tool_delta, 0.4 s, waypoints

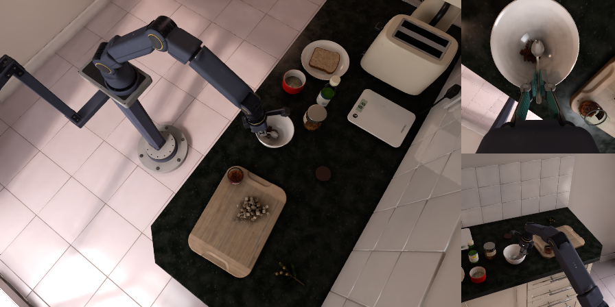R 98 948 403, 24 97 4, 15 0 -99, 6. Camera 1029, -2 95 32, 100 2 0

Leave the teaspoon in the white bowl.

R500500500500500500520
